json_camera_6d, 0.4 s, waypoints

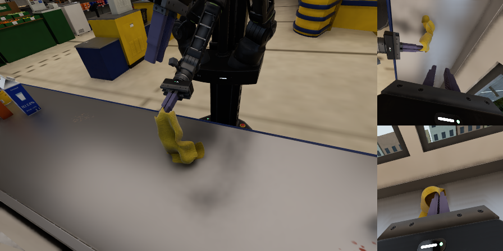R -86 -40 584, -37 81 -46, -91 -20 36, 2. L -78 -159 395, -35 80 49, -30 40 -86, 25. Camera 1329, -10 -74 -67
{"right": {"position": [-0.086, -0.040, 0.584], "rotation": [-0.198, -0.554, -0.809, -0.910, -0.203, 0.362], "gripper": 0.002}, "left": {"position": [-0.078, -0.159, 0.395], "rotation": [0.887, 0.450, -0.103, -0.304, 0.402, -0.864], "gripper": 0.025}}

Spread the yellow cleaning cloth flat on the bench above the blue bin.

{"right": {"position": [-0.102, -0.050, 0.575], "rotation": [-0.100, -0.491, -0.865, -0.935, -0.251, 0.250], "gripper": 0.000}, "left": {"position": [-0.038, -0.162, 0.393], "rotation": [0.738, 0.533, -0.414, -0.570, 0.163, -0.805], "gripper": 0.045}}
